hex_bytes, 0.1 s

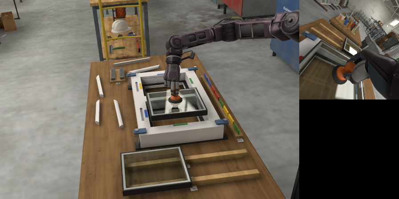R 71 671 1155, -3 100 -7, -14 -8 -99, 12, tips 12 26 103, 20 51 105, 3 50 105, -9 36 47, -18 35 43. Base. Camera 1675, -3 52 85, 100 5 0

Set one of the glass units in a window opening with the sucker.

7FD800812800800800FEF800800800800800800800800800800800800800800800800800800
